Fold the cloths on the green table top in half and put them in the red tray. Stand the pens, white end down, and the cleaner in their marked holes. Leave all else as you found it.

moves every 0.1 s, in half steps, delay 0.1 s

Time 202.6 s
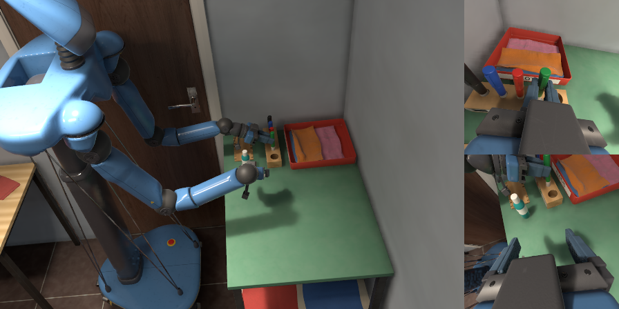C543 R490817562510571570599500486094e406793508 L511827620590543498498500400017e379801612

L498510500
L498506500
hold
L500500500
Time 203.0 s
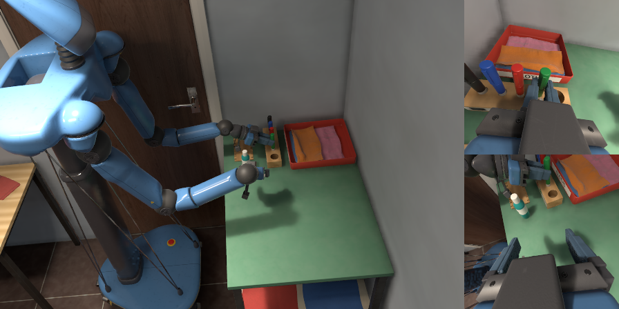C543 R490817562510571570599500486094e406793508 L511830620590543498498500400017e379801612

hold
hold
L500500500500502500510
hold
L500500500500500500500
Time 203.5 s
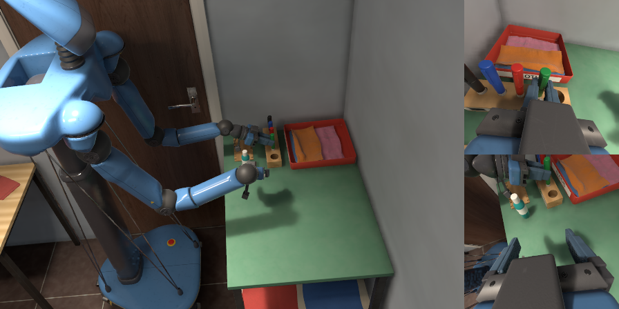C543 R489817562510571570599500486094e406793508 L511830620590543497497500400017e379801612

hold
hold
hold
L496498500
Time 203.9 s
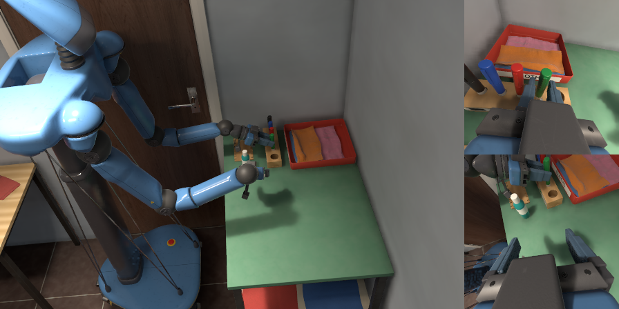C543 R490817562510571570599500486094e406793508 L511830620590543497497500400027e379801612

L492494502
L486490504
L480488505
L476484503
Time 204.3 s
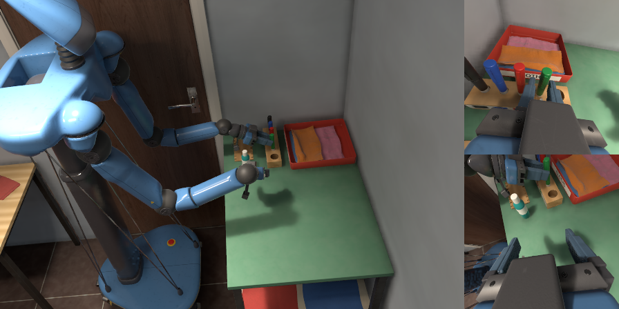C543 R490817562510571570599500486094e406793508 L509828621590543497497500400027e377801612

L472482503
L474480505
L474482503
L482486501
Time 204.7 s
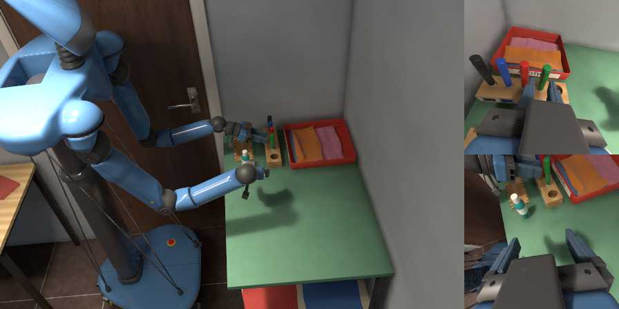C543 R489817562510571570599500486094e406793508 L503825622590543497497500400027e372802611

L492494498
hold
hold
L500500500
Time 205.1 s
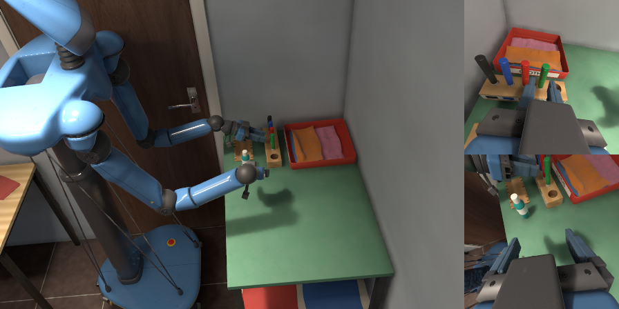C543 R489817562510571570599500486094e406793508 L502823621590543497497500400027e369802611

L498498500500500500503
L494494498
L488486496500502502506
L482480495500506508500
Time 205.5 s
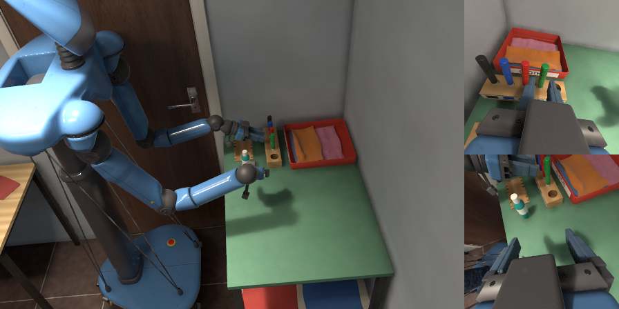C543 R490817562510571570599500486094e406793508 L501823621590543497497500400027e369802611

L482478493500508510510
L484480493500508512500
L484480491503510516503
L484480491503512518500
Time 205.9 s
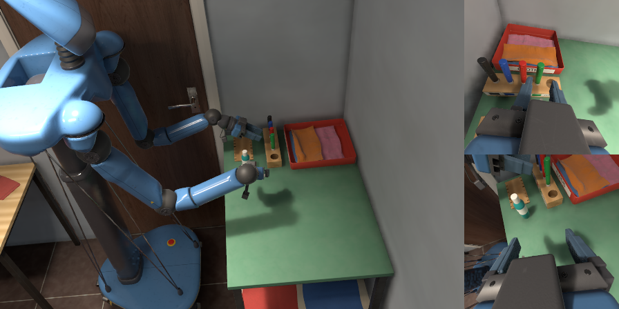C543 R489817562510571570599500486094e406793508 L497818620586550492491500400040e368802611

L484482491503514518503
L486484488503514518500
L486486488503514520503
L484490489503514518500
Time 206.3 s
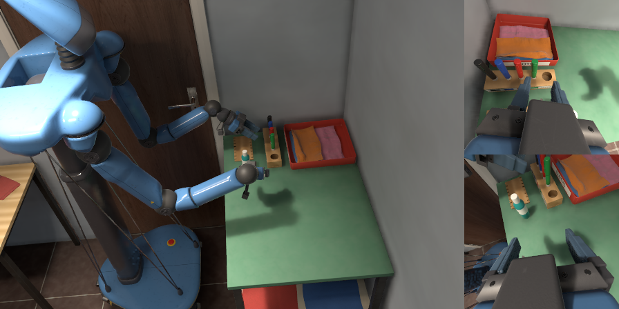C543 R489817562510571570599500486094e406793508 L493814617577562485481500402046e372802612

L484494489503514516500
L486498486505514516500
L486500486504514514504
L483504485504516514500
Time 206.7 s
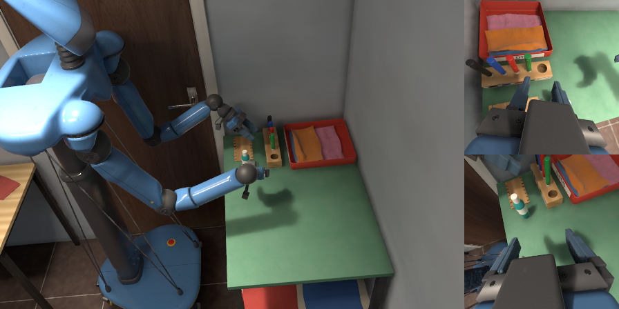C543 R489817562510571570599500486094e406793508 L490813615567571480471500404050e377801613

L481502483504516514500
L483502479506518514500
L483502477506520514503
L483502479506520514500
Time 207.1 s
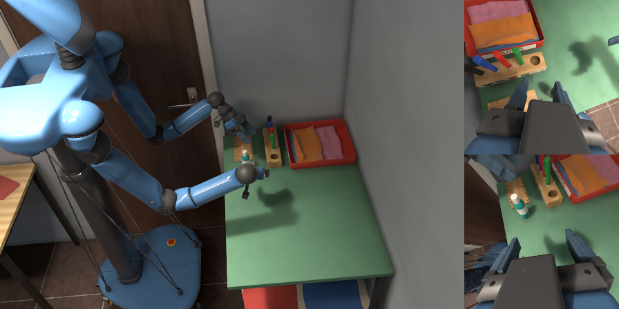C543 R489817562510571570599500486094e406793508 L486814610556579475458501409053e380801613

L483504479506518514500
L485504479506518514500
L485502481506518514503
L487502482506516512500
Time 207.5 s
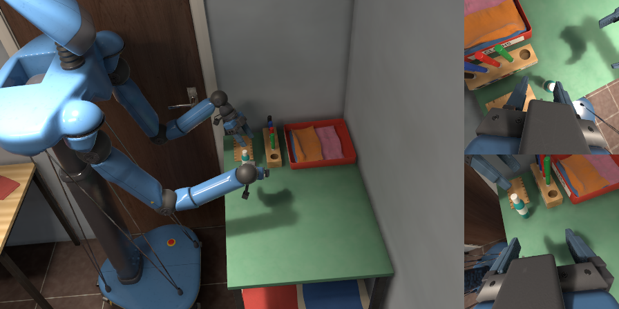C543 R489817562510571570599500486094e406793508 L483815606544585472446500416056e385800613

L489504482508514512500
L492502486508512512500
L492502490508510510500
L494506490508506510500
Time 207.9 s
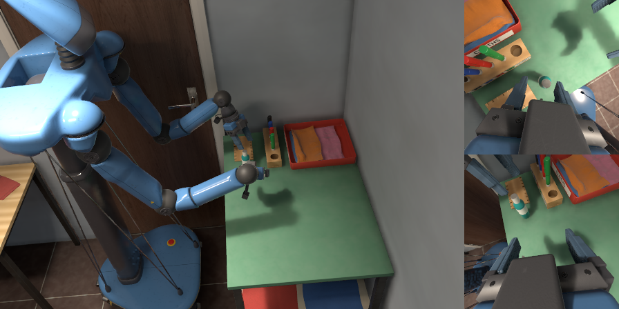C543 R490817562510571570599500486094e406793508 L480816603534590473437500422056e389798612

L496508492508504510503
L496512494508504510500
L496516496508504510500
L498520496506504510500
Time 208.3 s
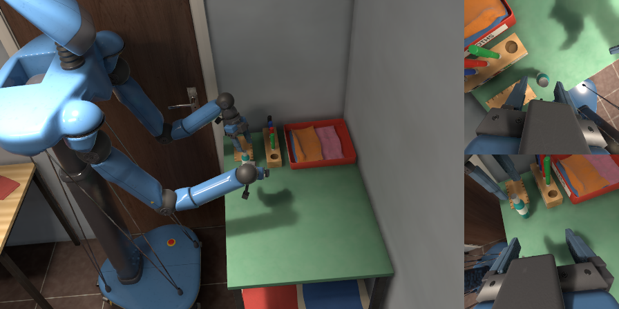C543 R490817562510571570599500486094e406793508 L479818601526594478435500424058e392797611

L498524496508504510500
L496526496508502510500
L496524498508502508500
L498522498506502508500
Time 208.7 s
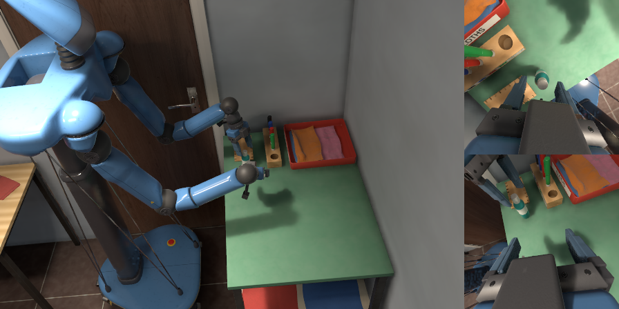C543 R490817562510571570599500486094e406793508 L479823600518597483433500426059e394797610

L498522498506500508500
L498520498506500508500
L498518500508500508500
L500520500508500508500
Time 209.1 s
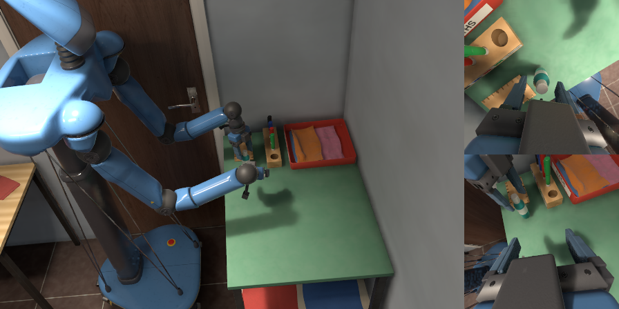C543 R490817562510571570599500486094e406793508 L478828600512599488432500426059e395796609

L500522500508500508500
L498522500506500508500
L500520500506500508500
L500518500506500508500
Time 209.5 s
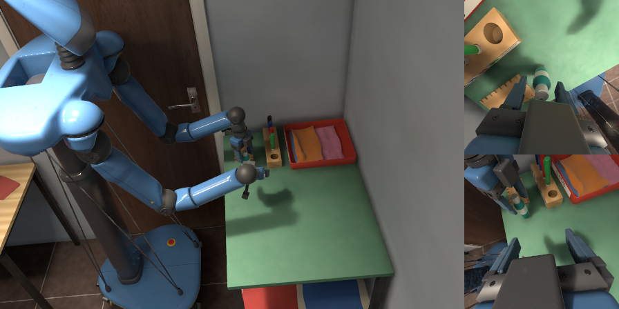C543 R490817562510571570599500486094e406793508 L478833600506600494432500426059e397795608

L500516500506500506500
L500516500506500506500
L500514500504500506500
L500508500504500504500
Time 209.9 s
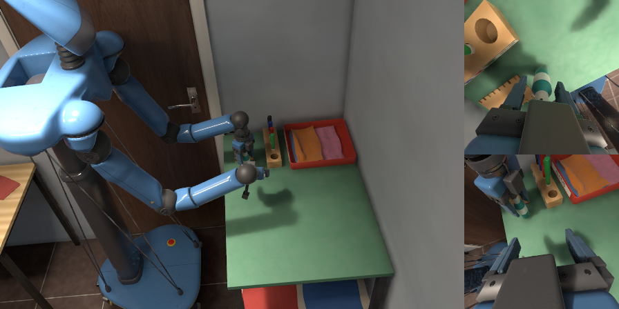C543 R490817562510571570599500486094e406793508 L478837600501600498432500426059e399794607

L500506500
hold
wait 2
L500500500500500500497
hold
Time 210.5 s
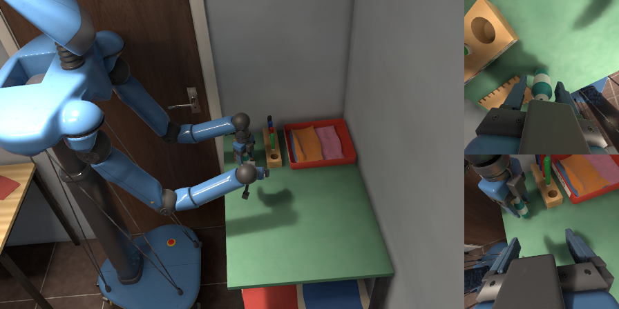C543 R489817562510571570599500486094e406793508 L478838600500600500432500426059e400794606

hold
L500498500500500500497
hold
L498498500500500500497
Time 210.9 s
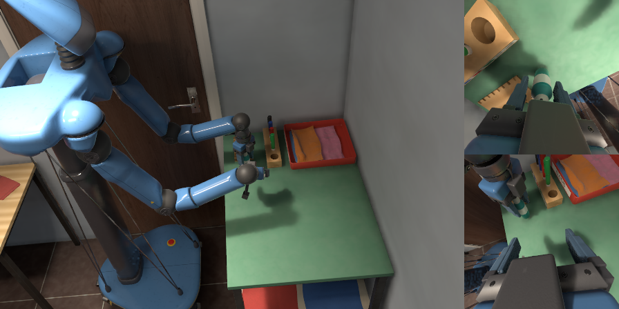C543 R490817562510571570599500486094e406793508 L479838600500600500432500426053e400794606

hold
L500500500500500500497
hold
L500500500500500500497
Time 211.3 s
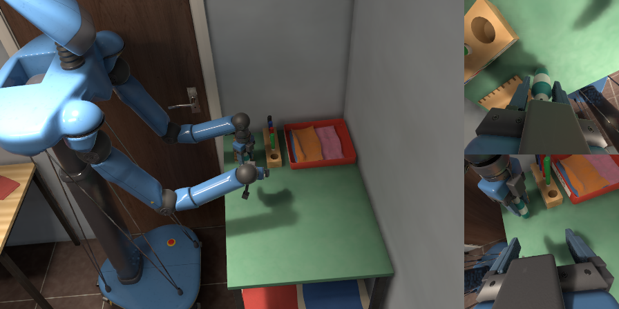C543 R489817562510571570599500486094e406793508 L478838600500600500432500426047e400794606

hold
L498500500500500500497
hold
L500498500500500500497
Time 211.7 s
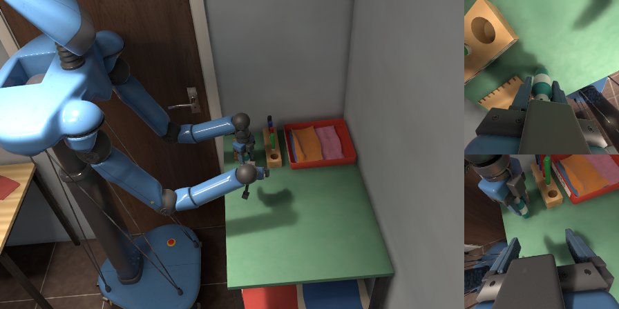C543 R490817562510571570599500486094e406793508 L478838600500600500432500426041e400794606

hold
L500500500500500500497
hold
L500500500500500500497
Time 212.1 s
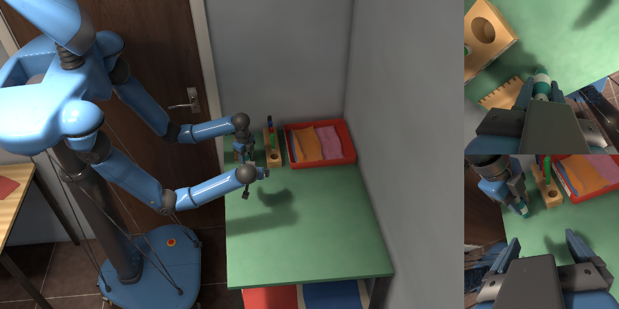C543 R489817562510571570599500486094e406793508 L478838600500600500432500426035e400794606

hold
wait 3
L500496502
L502492502
L502488500
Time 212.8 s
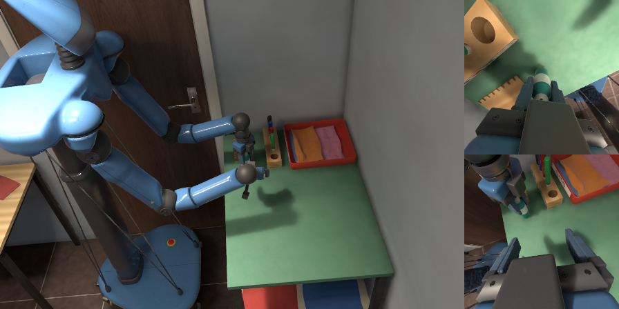C543 R489817562510571570599500486094e406793508 L478838600500600500432500426035e400794606

L504482500
L504478500
L506476500
L506478502
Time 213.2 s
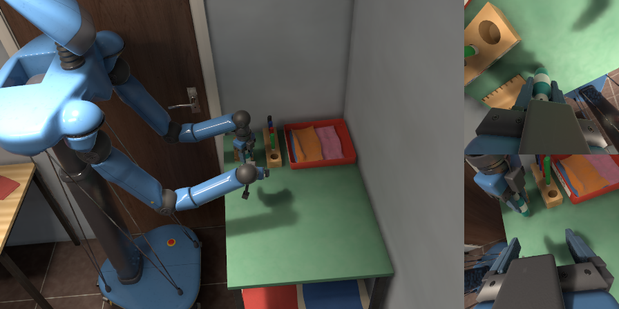C543 R490817562510571570599500486094e406793508 L479834600500600500432500426035e402793606

L508480502
L510482502
L512482502
L518484501
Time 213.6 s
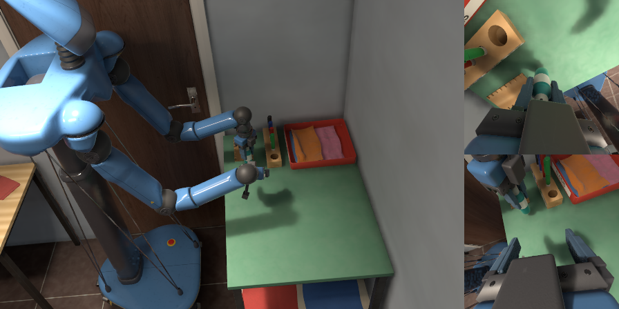C543 R490817562510571570599500486094e406793508 L481830600500600500432500426035e404792606

L522482501
L526484503
L528486503
L528488503
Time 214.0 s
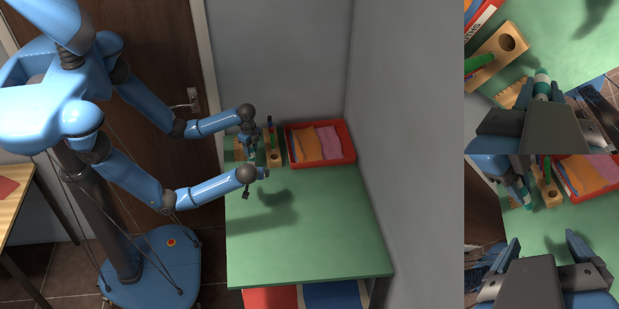C543 R490817562510571570599500486094e406793508 L486827601500600500432500426035e409789606

L530490505
L530494505
L532496505
L536498507
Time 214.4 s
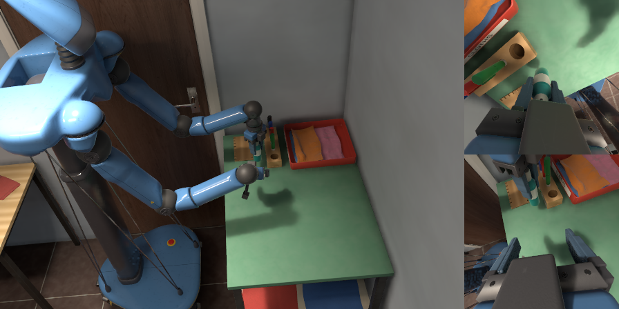C543 R490817562510571570599500486094e406793508 L492825602500600500432500426035e415785606

L538498507
L536498507
L534498507
L530498505
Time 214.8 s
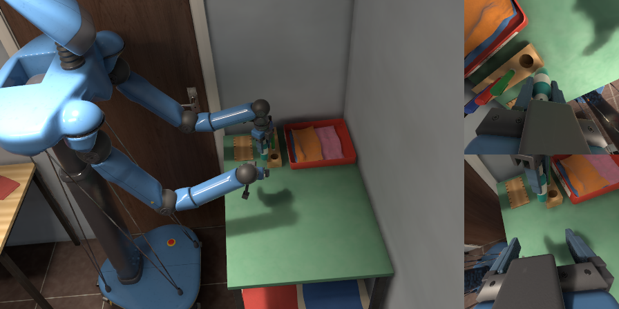C543 R490817562510571570599500486094e406793508 L501825603500600500432500426035e422779607

L526498503
L522498505
L518500507
L516504509
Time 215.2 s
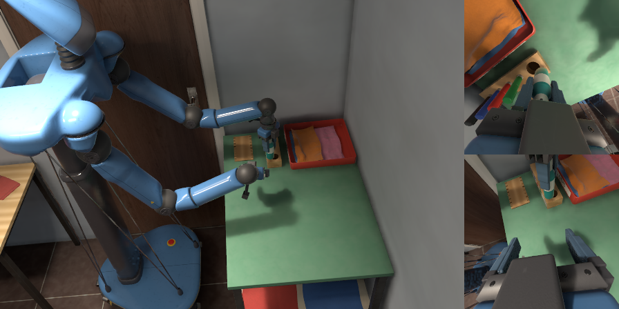C543 R490817562510571570599500486094e406793508 L507825604500600500432500426035e427774607

L514504510
L512504512
L510504512
L506504508
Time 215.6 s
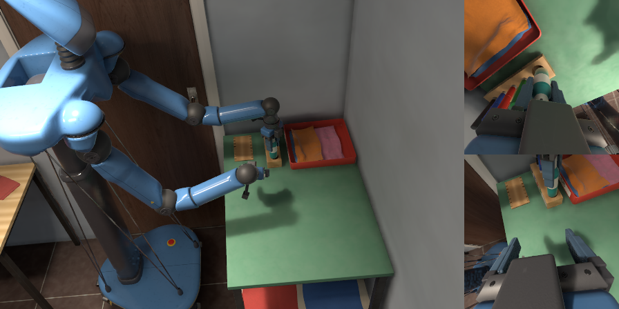C543 R490817562510571570599500486094e406793508 L510826606500600500432500426035e430771608

L504502504
hold
L500498502
hold
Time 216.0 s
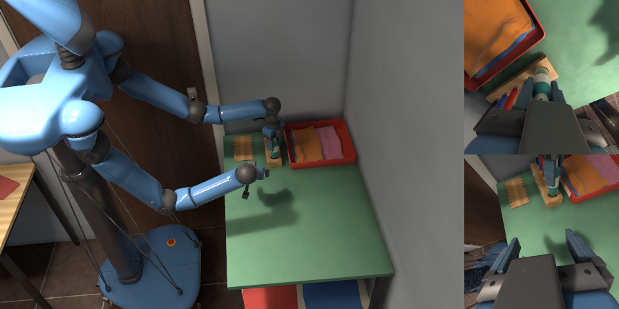C543 R490817562510571570599500486094e406793508 L511827608500600500432500426035e431770609

hold
L498500498
hold
L498502500
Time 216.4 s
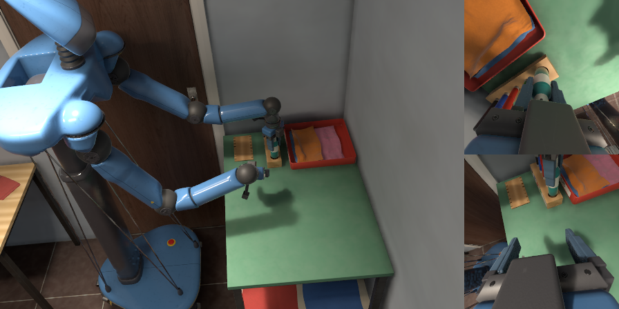C543 R490817562510571570599500486094e406793508 L511827608500600500432500426035e431770609

L498504500
L498506500
L498506500
L500506500
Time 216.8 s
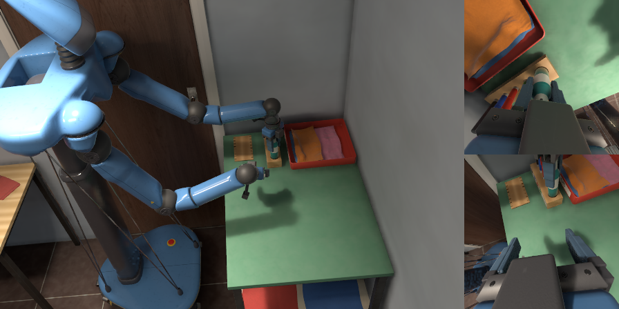C543 R490817562510571570599500486094e406793508 L511828608500600500432500426035e431770609

L500508500
L500508500
L498510500
L500510500
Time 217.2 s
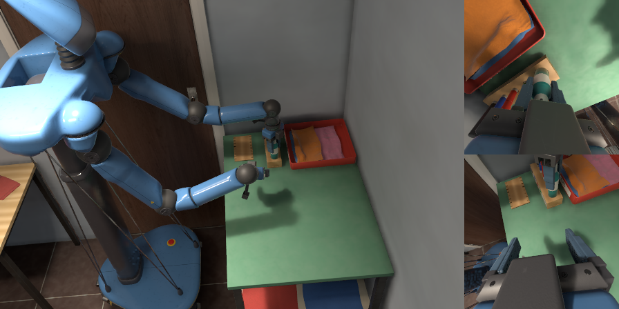C543 R490817562510571570599500486094e406793508 L511830608500600500432500426035e431770609

L500512500
L500512500
L498514500
L500514500
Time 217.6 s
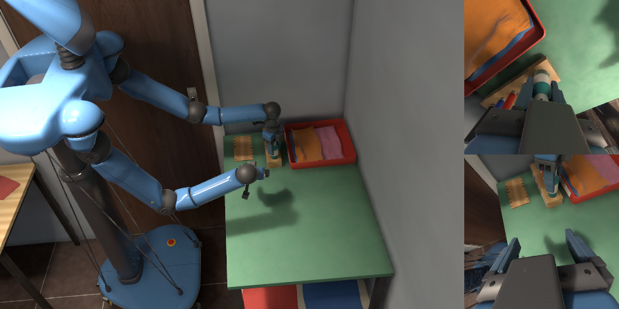C543 R490817562510571570599500486094e406793508 L511833608500600500432500426035e431770609

L500514500
L500508500
L500504500
L500502500
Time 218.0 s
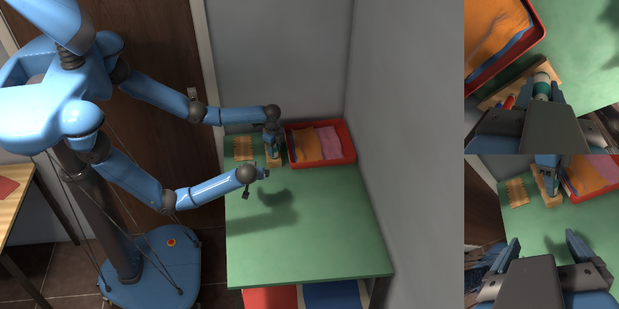C543 R490817562510571570599500486094e406793508 L511836608500600500432500426035e431770609

hold
hold
L498502500500500500511
hold
hold
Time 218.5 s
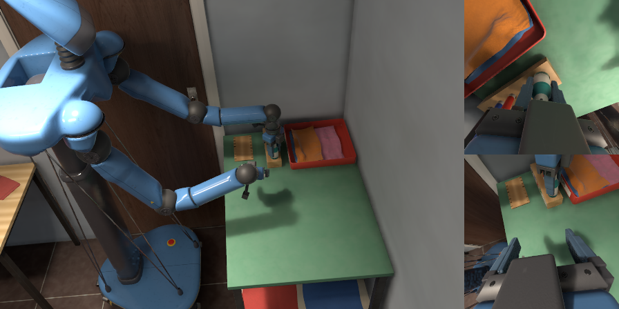C543 R489817562510571570599500486094e406793508 L511836608500600500432500426035e431770609

hold
hold
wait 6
L500494500
L500490500
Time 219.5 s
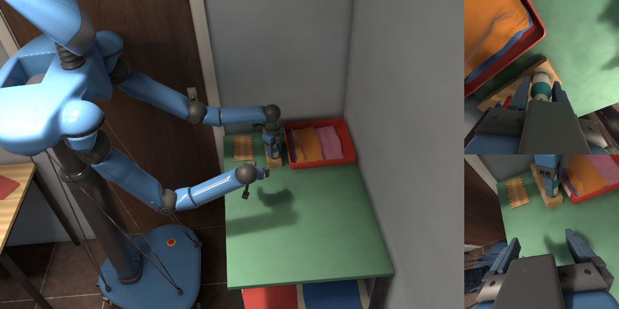C543 R490817562510571570599500486094e406793508 L511836608500600500432500426046e431770609

L500482500
L500476500
L500472500
L500470500
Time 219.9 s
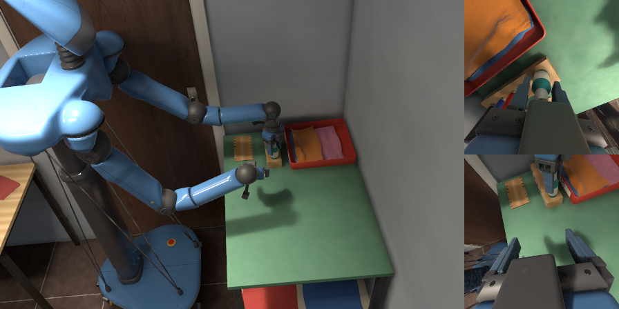C543 R490817562510571570599500486094e406793508 L511832608500600500432500426046e431770609

L498468500
L498466498498500500500
L500464498498500498500
L500462500498500496500
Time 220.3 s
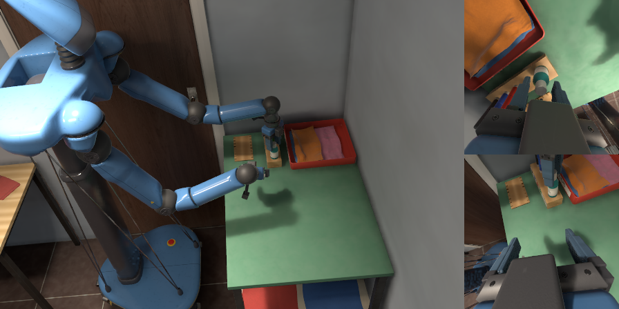C543 R490817562510571570599500486094e406793508 L511825607501600499432500426046e431771609

L498462500496500496500
L498464500494500496508
L494464500494498492500
L490464500492496490515
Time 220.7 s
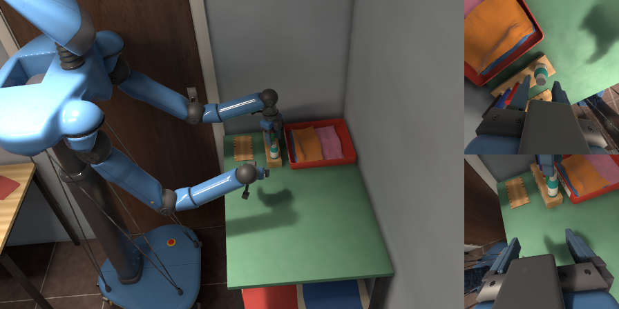C543 R490817562510571570599500486094e406793508 L511817607504600496432500426046e430772610

L484468501490494488500
L478472501490492488507
L472476501490490486500
L466480503488488486505
